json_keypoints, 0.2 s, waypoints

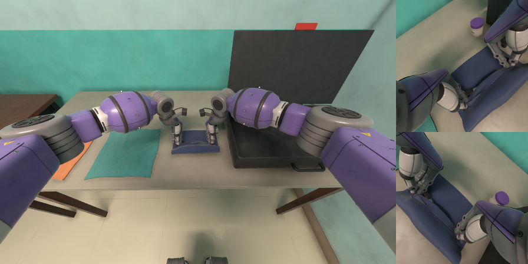R 543 -64 19, -50 -6 -86, 84 23 -50, 0, tips 14 40 125, 25 47 125, 5 51 125, -10 43 56. L 537 91 20, -50 -6 -86, -86 12 49, 0, tips 13 -37 125, 22 -48 125, 3 -48 126, -13 -47 122. Base. Head 0 49. Camera 161 0 520, 66 0 -75, 0 -100 0
{"right": {"points": [603.2, -56.8, 123.0, 534.9, -66.2, 24.3, 551.6, -61.6, 14.3], "thumb": [13.8, 39.8, 124.9], "index": [24.8, 46.9, 124.6], "middle": [5.4, 51.0, 125.1], "ring": [-9.9, 42.7, 55.6]}, "left": {"points": [597.5, 98.1, 123.1, 528.8, 91.8, 24.4, 546.0, 89.3, 14.6], "thumb": [13.0, -37.3, 125.2], "index": [21.7, -47.7, 124.8], "middle": [3.1, -48.2, 126.3], "ring": [-12.5, -47.5, 122.0]}, "base": [0.0, 0.0, 0.000], "head": [0.001, 0.852]}

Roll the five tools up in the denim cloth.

{"right": {"points": [603.1, -56.7, 122.9, 534.9, -66.1, 24.2, 551.6, -61.5, 14.2], "thumb": [18.8, 70.7, 110.3], "index": [18.6, 33.8, 118.1], "middle": [4.9, 37.5, 117.8], "ring": [-9.8, 42.5, 56.0]}, "left": {"points": [597.5, 98.2, 123.0, 528.8, 91.8, 24.3, 546.0, 89.4, 14.5], "thumb": [16.3, -54.7, 119.4], "index": [20.1, -39.3, 121.7], "middle": [4.1, -42.8, 123.8], "ring": [-12.6, -47.4, 122.0]}}
